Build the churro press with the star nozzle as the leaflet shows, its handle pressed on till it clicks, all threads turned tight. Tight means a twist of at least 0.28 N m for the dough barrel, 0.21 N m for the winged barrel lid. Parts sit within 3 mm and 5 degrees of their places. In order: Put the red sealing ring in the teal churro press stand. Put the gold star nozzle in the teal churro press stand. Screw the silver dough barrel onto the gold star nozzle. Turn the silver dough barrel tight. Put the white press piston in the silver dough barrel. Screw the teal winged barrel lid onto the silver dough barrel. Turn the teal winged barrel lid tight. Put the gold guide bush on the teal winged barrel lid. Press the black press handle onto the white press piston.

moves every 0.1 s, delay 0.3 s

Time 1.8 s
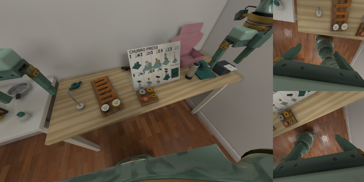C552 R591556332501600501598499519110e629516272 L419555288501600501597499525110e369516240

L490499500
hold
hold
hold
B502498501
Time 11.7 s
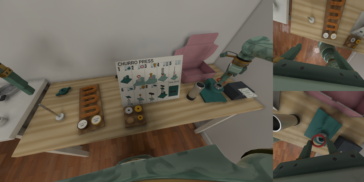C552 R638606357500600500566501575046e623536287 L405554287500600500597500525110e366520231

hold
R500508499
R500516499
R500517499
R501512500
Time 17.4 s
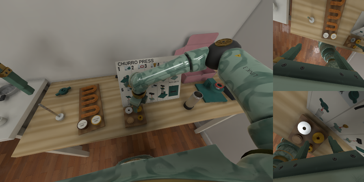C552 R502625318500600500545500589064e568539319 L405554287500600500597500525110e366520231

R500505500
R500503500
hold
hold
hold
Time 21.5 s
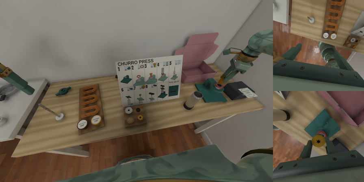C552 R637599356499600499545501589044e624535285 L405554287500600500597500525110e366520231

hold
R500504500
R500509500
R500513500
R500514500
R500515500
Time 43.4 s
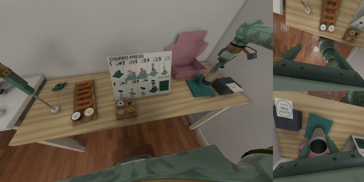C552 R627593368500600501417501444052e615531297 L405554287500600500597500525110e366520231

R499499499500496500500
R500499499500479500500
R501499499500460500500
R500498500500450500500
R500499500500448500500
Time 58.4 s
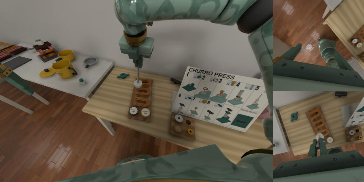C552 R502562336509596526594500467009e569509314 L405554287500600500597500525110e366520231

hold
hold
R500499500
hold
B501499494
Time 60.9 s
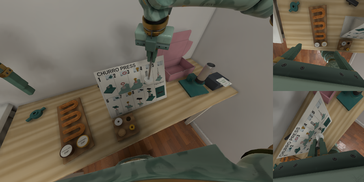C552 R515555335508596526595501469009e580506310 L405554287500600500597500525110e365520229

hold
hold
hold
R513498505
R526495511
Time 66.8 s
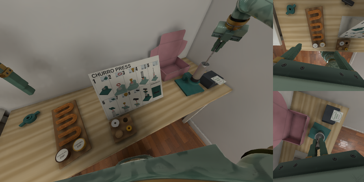C552 R608563375515596523584500445009e618528293 L405554287500600500597500525110e366520231

R500520499
R499518499
R500515499
R500512499
R500509499
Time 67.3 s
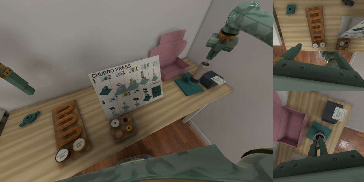C552 R608577375515596523584500445009e619533292 L405554287500600500597500525110e366520231

R500505499
R500502499
hold
hold
R500503499500500500527 L492507507500500500460
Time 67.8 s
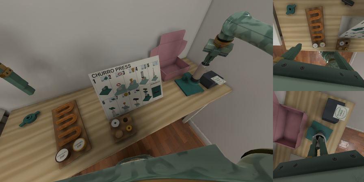C552 R608582375515596523584500446009e619535292 L405554287500600500597500525110e366520231

R500501499 L482515516500499500460
R500488500 L471524524500495500460
R500473500 L463531528500491500478
R499463500 L457536528500487500500
R498461499 L455539526501485501500
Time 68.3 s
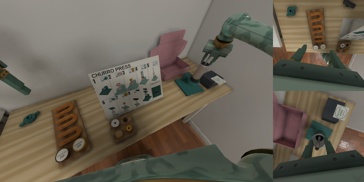C552 R608583375515596523584500446036e619535292 L402557290500600500597500526077e365522231

R490466497499501501500 L453541522501483501500
R479473492498501501500 L451543517501482501500
R463481484498502501500e497487502 L450544510501482501500
R451487477498503501500e497486501 L450545505501482501500
R445497470497504502500 L450545501501481501500
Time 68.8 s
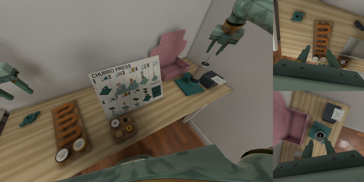C552 R605565374514596523583501445036e618530293 L378578305501600499587500550055e365530234

R444506465496505502500 L451545498501481501500
R446515461496505502500 L452546496501482501500
R449519459496505503500 L453546494501483501500
R452522457496505503500 L456544493500484501500
R454524456496505503500 L462541493500487501500
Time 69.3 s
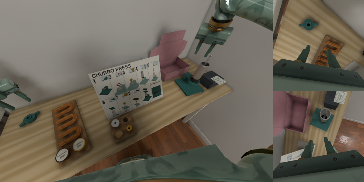C552 R580563360514597518580500440036e617524294 L353602306501600499566500575055e365537236

R455526455496505504500 L471534495501490501500
R456526454496505504500 L481525497501494501500
R458526452497505504500 L490513499501497501500
R458526451497505503500
R458525451496505503500
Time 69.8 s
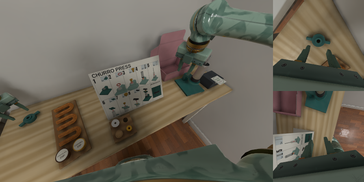C552 R556575337510599512574500433036e615523296 L333622303501600499546500589055e368546243

R457523450496505504500
R456521449496504504500e460466518
R455519448497504504500e435423510 Le500497501
R457516450497504504500e409400493
R459513451497505504500e392408474
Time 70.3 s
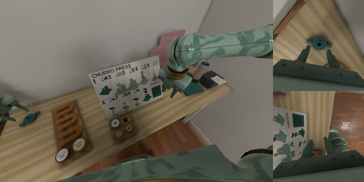C552 R537586315507600507568500427036e605523304 L332625303500600500545500589055e368548245

R462511455498505503500e390431460
R464509458498504503500e402456454
R470508465498502503500e428477460
R477506475498502503500e453491472
R487504486e476497486
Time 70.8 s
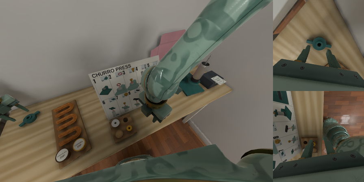C552 R514595288503600502562500422036e558483298 L332625303500600500545500589055e368547245

Re492500496
hold
hold
hold
hold
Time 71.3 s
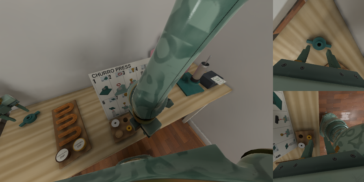C552 R506598279500600500560500420036e535477285 L332625303500600500545500589055e368547245

L500508500
L500517501
L500520502
L500517501
L500513501
L500511500
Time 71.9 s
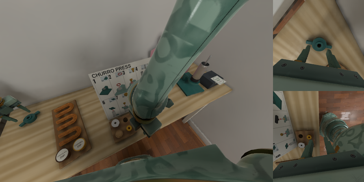C552 R506598279500600500560500420036e535477285 L332628303500600500545500589055e369549247

L500509500
L500506499
hold
hold
hold
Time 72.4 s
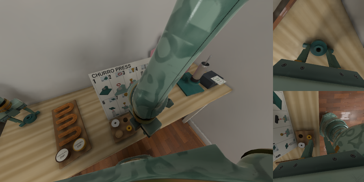C552 R506598279500600500560500420036e535477285 L332635304500600500545500589055e372553250

hold
L500500500500500500468
hold
hold
L501500500
L501498500
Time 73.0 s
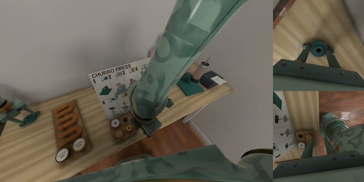C552 R506598279500600500560500420036e535477285 L331636304500600500545500589041e372554250

L500488501
L499474502500500500490
L502460508500501500500
L508452515500503500500
L520452521500506500500
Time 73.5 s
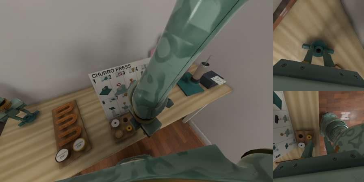C552 R506598279500600500560500420036e536477285 L332633304500600500545500589031e371553250

L533455523500509500500e497478500
L543461522499510500500e499479500
L549466520499511499500e501482502
L553470519500512499500
L554473518500512499500
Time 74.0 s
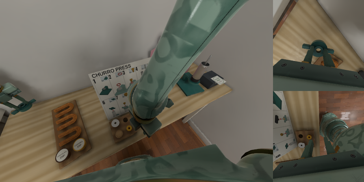C552 R506598279500600500560500420036e536477285 L341610313499600500554500584031e369542248

L556477517500511499500
L558478517500511499500
L554480515500509499500
L548483513500507500500
L538486510
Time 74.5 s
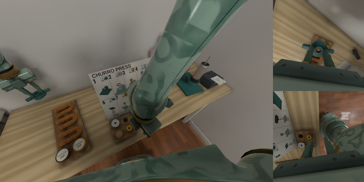C552 R506598279500600500560500420036e535477285 L368596323500600500570500572031e370535250

L527489506
L515493503500500499500
hold
hold
hold
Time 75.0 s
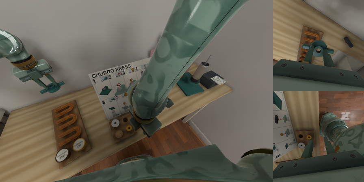C552 R506598279500600500560500420036e535477285 L388589329499600500575500566031e374531257

B501497499
B504487494
B509472489
B514458483
B516449479
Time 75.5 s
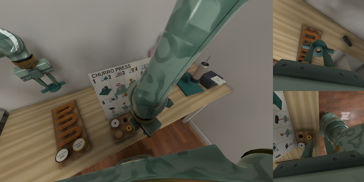C552 R506598279500600500560500420036e535477285 L389589329500600500576500566031e374531258

B518443476
B518443477
B517447479
B513457482
B510469487
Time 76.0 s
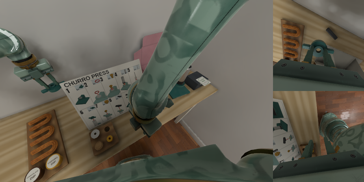C552 R506598279500600500560500420036e532477283 L389589329500600500576500566031e371531255

B506483493
B504491496
B506487494
B511475489
B516463484
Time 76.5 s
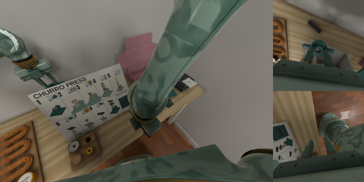C552 R505598279499600500560500420036e534477284 L388588329500600500575500566031e373531258

B521454480
B523449478
B523448478
B522451479
B519458481
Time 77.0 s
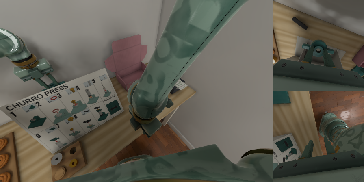C552 R506598279500600500560500420036e532477283 L389589329500600500576500566031e371531255

B515467485
B510478491
hold
hold
hold
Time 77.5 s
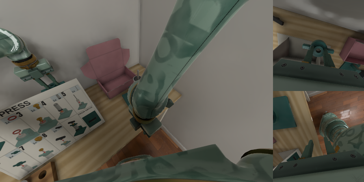C552 R505598279499600500560500420036e534477283 L389589329500600500576500566031e372531256

hold
hold
hold
hold
L501499500
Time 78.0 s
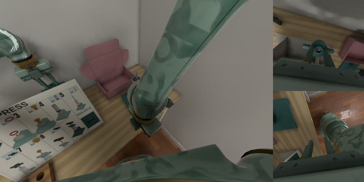C552 R506598279500600500560500420036e536477285 L389589329500600500575500566031e374531258

L511497505
L524495511
L537492519
L545489525500499500500
L552485527500495500500
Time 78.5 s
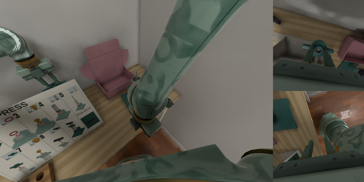C552 R506598279500600500560500420036e536477285 L392588330500600500575500566031e375531259

L554482524501491500500
L557480519501488500500
L559479514501486500500
L560480509500485500500
L560481505500485499500
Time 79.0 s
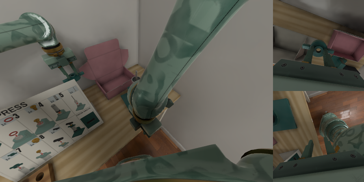C552 R506598279500600500560500420036e535477285 L416581343500600500569500572031e388526274

L560482500500484499500
L560482497500484500500
L561483494500484500500
L562484492501484500500
L561485490501484500500
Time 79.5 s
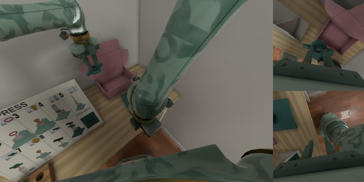C552 R506598279500600500560500420036e535477285 L447572346500600500547500588031e406517285

L560486488500485499500
L556487488500487499500
L550489488500490500500
L540493490500493500500
L528496492
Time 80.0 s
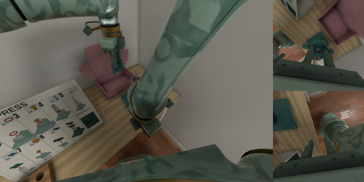C552 R506598279500600500560500420036e535477285 L479564342500600500520500598031e427508290

L514499496500499499500
hold
L500499500
L500499499
L501499499
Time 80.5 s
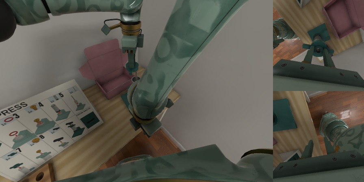C552 R506598279500600500560500420036e535477285 L494562339500600500512500599031e441505290

L505501498500499500500
L509502498500498500500
L510503498500498500500
L508502498500498500500
L505502498
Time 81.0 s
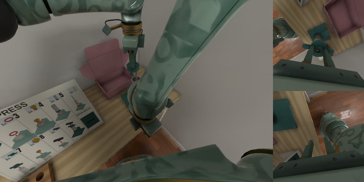C552 R506598279500600500560500420036e535477285 L496562338500600500511500599031e442505290

L503503499500499500500
L502508499
L501514499
L500519499
L500521500
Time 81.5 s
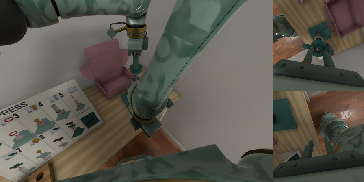C552 R506598279500600500560500420036e535477285 L499564338500600500508500600031e445506290

L500521500
L500519499
L500517499
L500515499
L500511499
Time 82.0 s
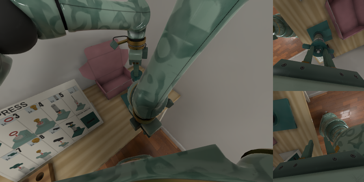C552 R506598279500600500560500420036e535477285 L499575338500600500508500600031e444510292

L500506500
L500504500
hold
hold
L500504499499522500500
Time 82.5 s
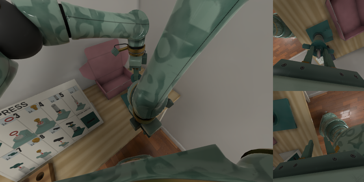C552 R506598279500600500560500420036e535477285 L499580338500600501508499600031e444514293

L500504499499544500500
L500503499499555500500
L500499498499555500500
L500499498500555500500e496514503
L500499498500555499500
